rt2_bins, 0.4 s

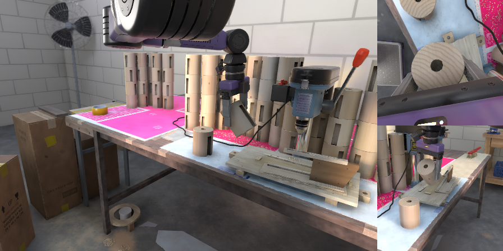R 678 359 147, 12 0 -99, 93 34 11, 82. Camera 199 -305 370, 39 87 -30, 92 -40 2

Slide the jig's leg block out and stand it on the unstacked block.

0 120 157 137 165 143 119 89
